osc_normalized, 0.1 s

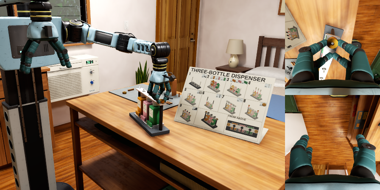R 556 -125 383, 0 0 -100, 0 100 0, 112, tips 19 -66 131, 19 66 131, -19 66 131, -19 -66 131. L 571 368 168, 0 0 -100, -6 -100 0, 20, tips 19 18 131, 19 -18 131, -19 -6 127, -19 6 127. Base. Camera 1352 -445 548, -70 64 -31, 67 74 1

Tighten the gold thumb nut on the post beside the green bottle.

[0.000, 0.000, 0.000, 0.000, 0.000, 0.000, -1.00, 0.000, 0.000, 0.000, 0.000, 0.000, 0.000, 0.000, 0.000, 0.000, 0.000, 0.000, 0.000, 0.014, 0.019, -0.001, -0.001, -0.001, -0.328, 0.91, 0.000, 0.000, 0.000, 0.000, 0.000, 0.000, 0.000, 0.000, 0.000, 0.000, 0.000, 0.000, 0.000, 0.000, 0.000]
